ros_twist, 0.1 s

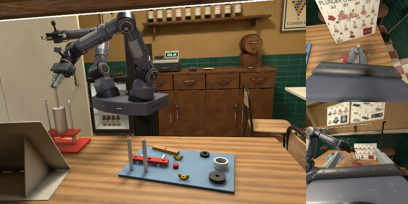R 271 -355 559, 70 71 -7, 71 -71 -3, 110. L 536 -5 320, 71 11 -70, 16 -99 0, 11. Base. Camera 1171 990 491, -80 -55 -25, -55 83 -5

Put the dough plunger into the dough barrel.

right_twist: {linear: {x: 0.000, y: 0.000, z: 0.000}, angular: {x: 0.00, y: 0.00, z: 0.00}}
right_gripper: {position: 0.110}
left_twist: {linear: {x: 0.001, y: 0.002, z: -0.172}, angular: {x: 0.00, y: 0.00, z: 0.00}}
left_gripper: {position: 0.000}
cmd_vel: {linear: {x: 0.000, y: 0.000}, angular: {z: 0.00}}
